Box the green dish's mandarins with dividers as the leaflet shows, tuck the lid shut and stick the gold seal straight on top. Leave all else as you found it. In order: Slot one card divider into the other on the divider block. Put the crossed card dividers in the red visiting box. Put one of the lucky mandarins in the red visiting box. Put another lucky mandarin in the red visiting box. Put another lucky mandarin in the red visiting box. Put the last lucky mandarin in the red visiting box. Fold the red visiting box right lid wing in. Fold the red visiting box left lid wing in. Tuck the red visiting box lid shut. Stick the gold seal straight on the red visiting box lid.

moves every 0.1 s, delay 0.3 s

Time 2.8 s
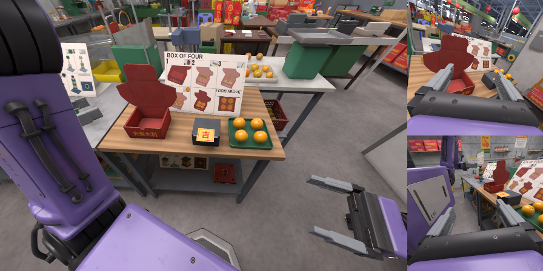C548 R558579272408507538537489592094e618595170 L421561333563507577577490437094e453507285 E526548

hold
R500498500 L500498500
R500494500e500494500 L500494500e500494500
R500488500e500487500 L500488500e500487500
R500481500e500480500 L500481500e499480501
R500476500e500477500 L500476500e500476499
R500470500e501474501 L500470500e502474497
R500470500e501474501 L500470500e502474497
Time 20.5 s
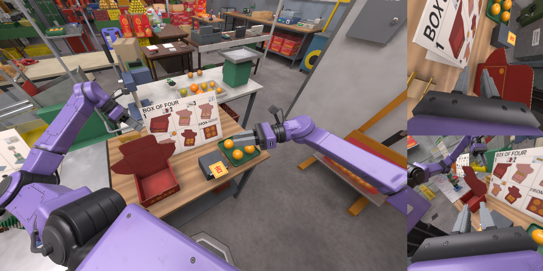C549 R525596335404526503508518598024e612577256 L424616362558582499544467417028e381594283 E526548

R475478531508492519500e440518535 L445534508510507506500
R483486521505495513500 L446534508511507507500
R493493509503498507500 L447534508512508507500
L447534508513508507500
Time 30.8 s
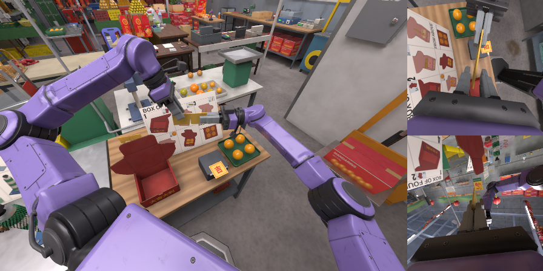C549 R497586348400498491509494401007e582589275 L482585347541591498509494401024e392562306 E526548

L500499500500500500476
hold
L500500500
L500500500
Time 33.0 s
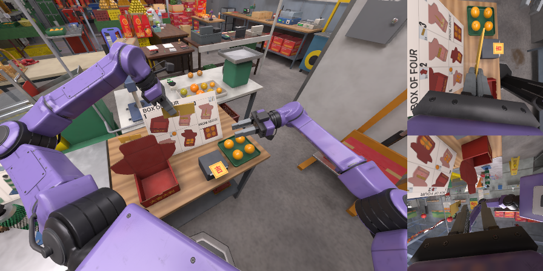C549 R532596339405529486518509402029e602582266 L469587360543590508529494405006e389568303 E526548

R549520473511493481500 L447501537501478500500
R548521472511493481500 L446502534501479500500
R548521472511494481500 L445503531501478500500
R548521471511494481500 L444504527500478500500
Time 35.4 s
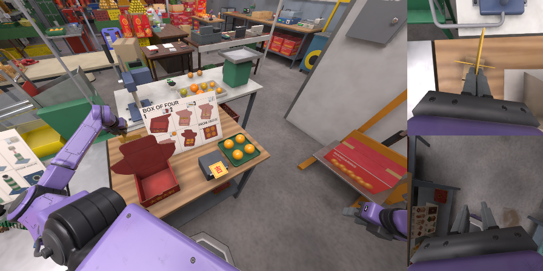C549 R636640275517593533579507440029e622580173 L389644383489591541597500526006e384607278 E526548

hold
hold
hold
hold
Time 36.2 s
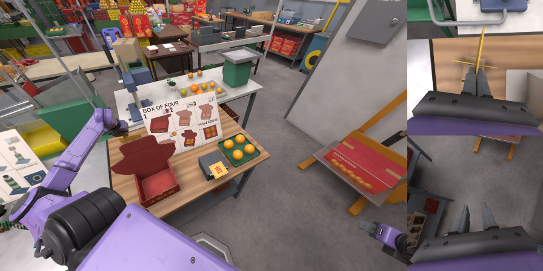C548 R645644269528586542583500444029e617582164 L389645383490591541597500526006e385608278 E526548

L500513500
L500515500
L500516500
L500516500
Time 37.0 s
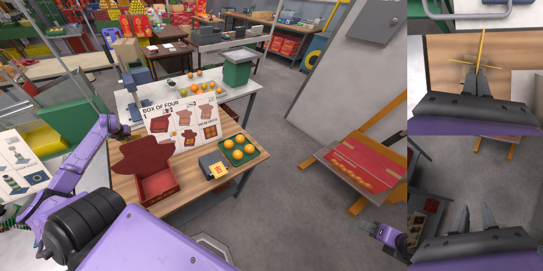C548 R645644269528586542583500444029e617582164 L389655383490591541597500526006e387611277 E526548

L500505500
hold
hold
L500500500
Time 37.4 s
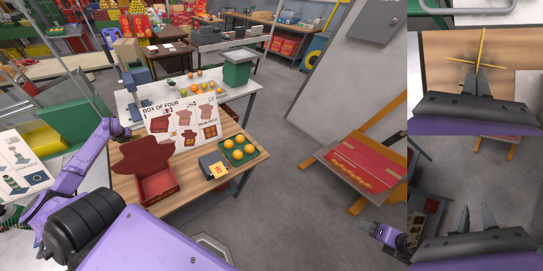C548 R645644269528586542583500444029e617582164 L389659383490591541597500526006e387613277 E526548

hold
L500500500500499500516
hold
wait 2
L501497499
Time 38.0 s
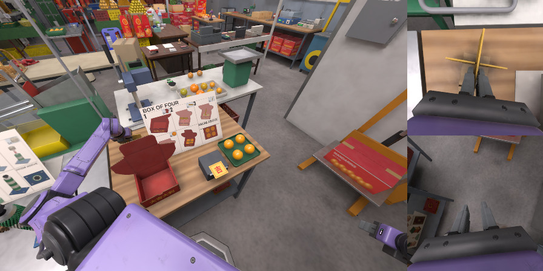C548 R645644269528586542583500444029e617582164 L389659383489591541596500526022e387613277 E526548

L502480491
L504464484500502500500
L505464485499508499500
L504477492497514497500
L502488498496518496500
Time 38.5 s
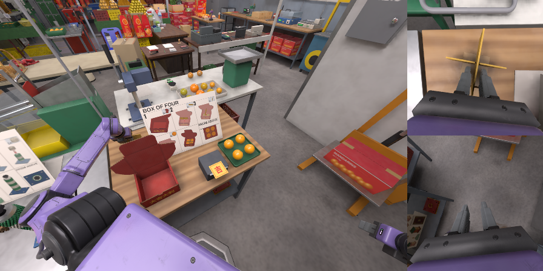C549 R645644269528587541583500444029e617582164 L390655381489591541596500526022e386611274 E526548

L500492501496520496504e498494505
L499494502497521497500
L499494502498521497500
L498495503498520498500
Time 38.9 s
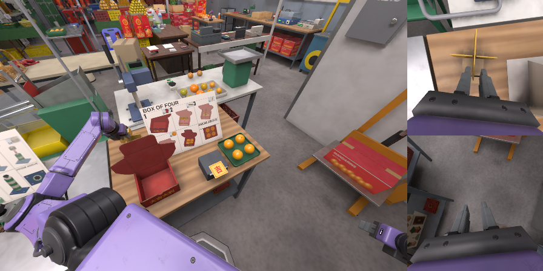C548 R645644269528586542583500444029e616582164 L391646378499592539600497509022e384608274 E526548

L497497503499520498500
L495498505499520498500
L494500504499521498500
L494499505499521499500
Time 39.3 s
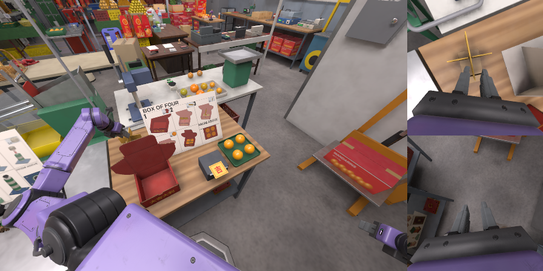C548 R645644269528586542583500444029e616582164 L390644379512593535598494483026e383605277 E526548

L494500504500521500500
L494500504500520501500
L493501504500520501500
L492502504500520501500
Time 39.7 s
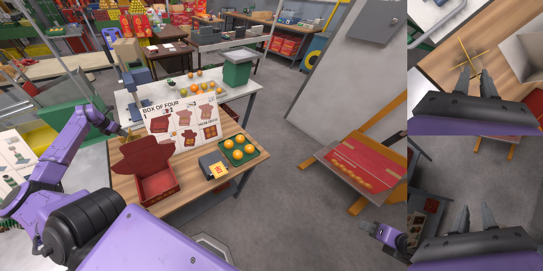C548 R645644269528586542583500444029e617582164 L389644381522593529590492457026e382600282 E526548

L492502505501521502500
L492503504501521502500
L491502504500521503500
L490502503500520503500
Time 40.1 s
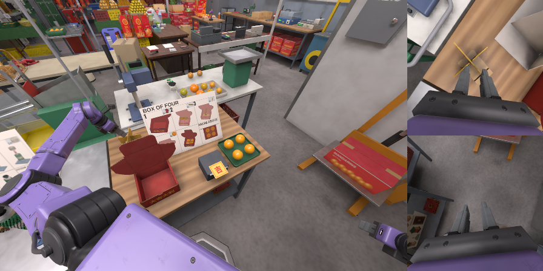C548 R645644269528586542583500444029e617582164 L386645382528593523576493436026e382595287 E526548

L490502503500520504500
L490503503501520505500
L489502503501520505500
L489501503500520505500
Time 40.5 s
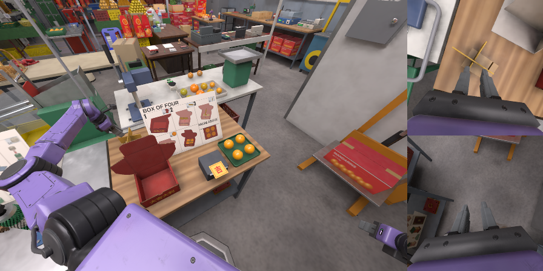C548 R645644269528586542583500444029e617582164 L383646383530594516559495419026e383589292 E526548

L489501503500518505500
L492500502500512504500
hold
hold
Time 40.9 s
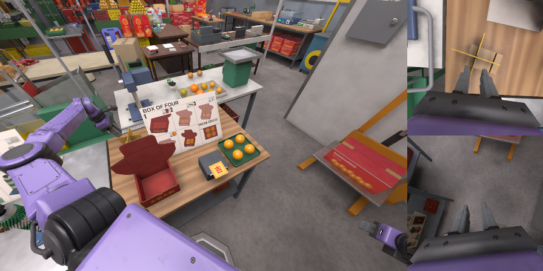C548 R645644269528586542583500444029e617582164 L380647384527596509536499407026e386580299 E526548

R500499500
hold
L501503501
L504516501
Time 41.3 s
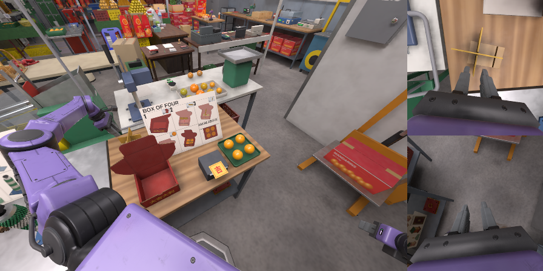C548 R645644269528586542583500444029e617582164 L377647385525597507526500404026e388574303 E526548

L507531501500501500500
L509539502
L509537503
L506525502
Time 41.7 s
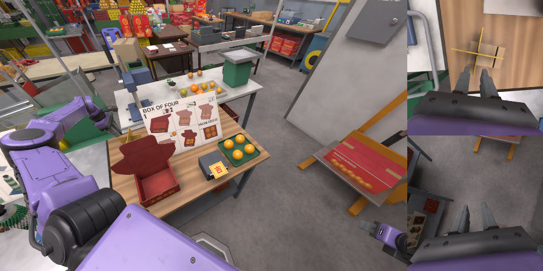C548 R645644269528586542583500444029e617582164 L378650385525597507526500404026e390573306 E526548

hold
hold
L500499500501500500474
hold
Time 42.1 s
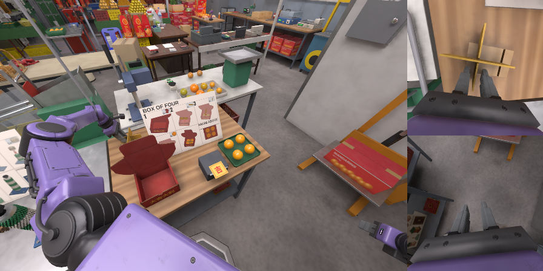C549 R645644269528587541583500444029e617582164 L381662385525597506526499403026e394575310 E526548

hold
hold
hold
hold
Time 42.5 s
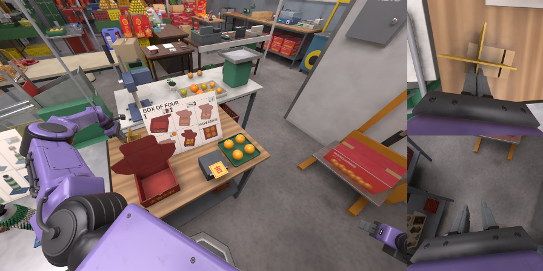C548 R645644269528586542583500444029e617582164 L381662386525597507526500403006e393575310 E526548

L500482500
L501465499499499499500
L508453492499497494500
L515453484498495488500e475535462
L523451478498493483500
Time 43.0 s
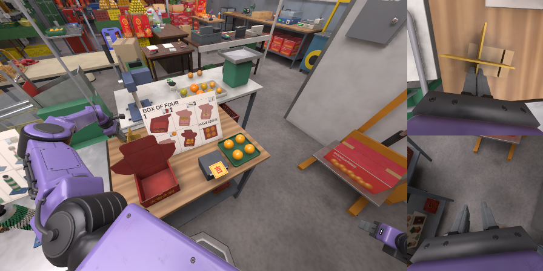C549 R645644269528587541583500444029e617582164 L381657386525597507526500403006e391574307 E526548

L522446474497492483500
L523445471497493485500
L525444470497495487500
L528445470498496490500
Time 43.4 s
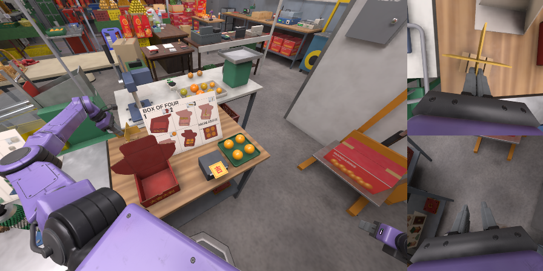C548 R645643269528586542583500444029e617582164 L388639380541591508533494406006e384588293 E526548

L531447470498497492500
L534450472498498494500
L537452473498499495500
L540454475499500498500
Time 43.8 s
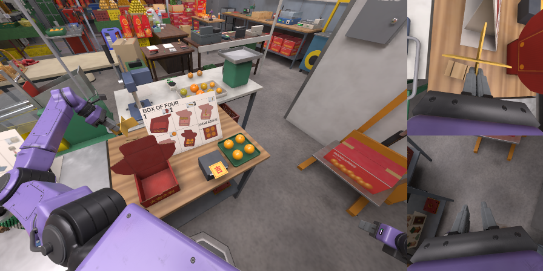C548 R645644269528586542583500444029e617582164 L397619369551585510538488408006e381594283 E526548

L543456476499501500500
L545458477500502502500
L547461479500503504500
L550464482500504507500
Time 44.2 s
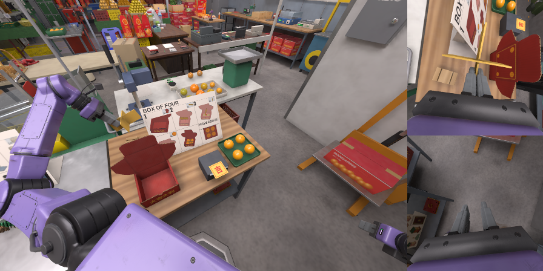C548 R645644269528586542583500444029e617582164 L411602359554584510538486409006e380595280 E526548

L552467484500505509500
L554470486501505511500
L555473487502506513500
L556476489502507515500
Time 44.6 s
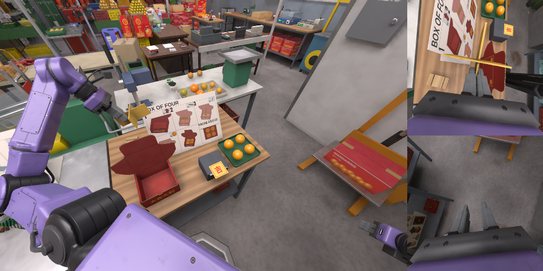C548 R645644269528586542583500444029e617582164 L429588352547588508536489407006e381591285 E526548

L555478491502508516500
L542484494501506512500
L523492497501504506500
hold
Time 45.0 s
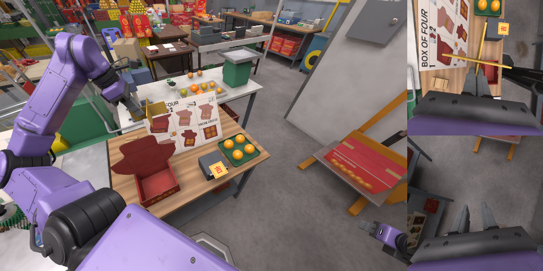C548 R645644269528586542583500444029e617582164 L449579348530595507529498404006e384576297 E526548

hold
hold
hold
B500500505
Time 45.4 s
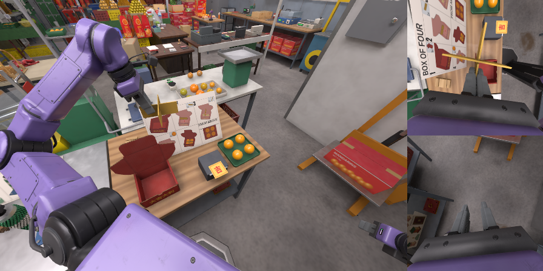C548 R645644269528586542583500444029e617582164 L454577347525597507526500403006e386571300 E526548

B500500515
B500500530
R498499501 L498500500 B500500544
L497500500 B500500556
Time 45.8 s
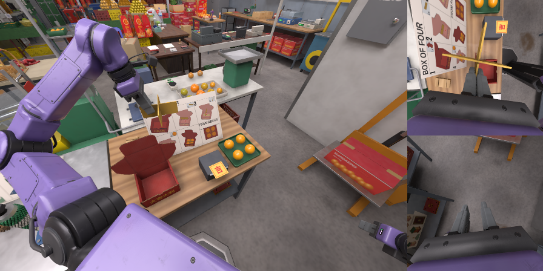C548 R645644269528586542583500444029e616582164 L454577347525597507526500403006e386571300 E526548

R499500502 B500500565
B500500572
B500500576
B500500577
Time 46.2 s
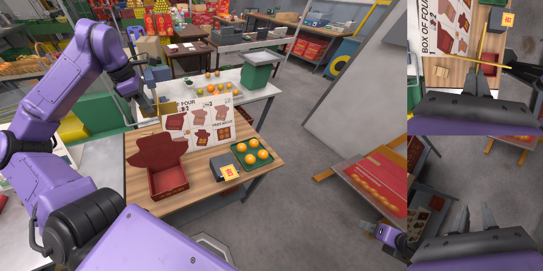C549 R645644269528586542583500444029e617582164 L454577347525596507526500403006e386571300 E526548

L499500500 B500500576
L499500500500499501500 B500500572
B500500565
L501500499 B500500555
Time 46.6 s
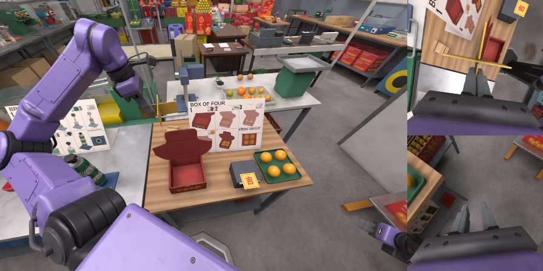C549 R645644269528587542583500444029e617582164 L454577347525596507526500403006e386571300 E526548

B500500543
B500500530
R500500499 L501500500500501500500 B500500515
R501500498 B497500510
